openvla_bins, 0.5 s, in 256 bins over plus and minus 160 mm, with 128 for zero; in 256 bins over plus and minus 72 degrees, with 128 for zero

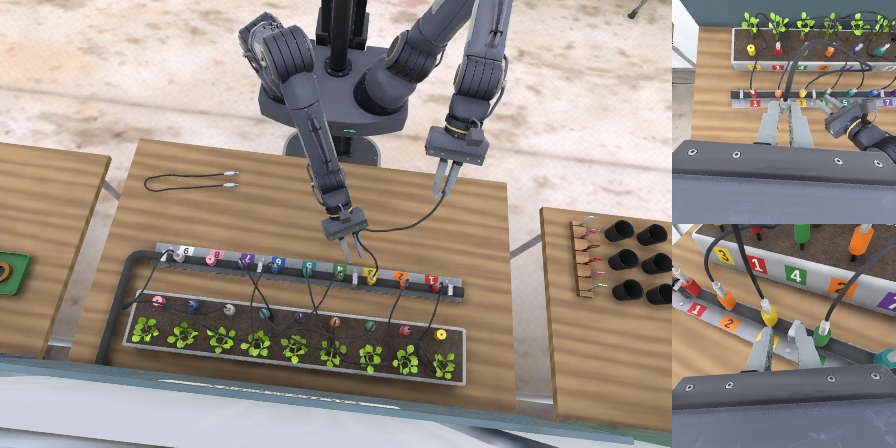R 51 85 1090, 30 89 34, -92 36 -14, 24. L 220 -73 842, -16 84 53, -98 -20 3, 11. Base. Camera 1957, 5 -35 -94

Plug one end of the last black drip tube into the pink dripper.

38 69 136 158 169 134 56 139 184 127 125 127 117 0 128 128 128
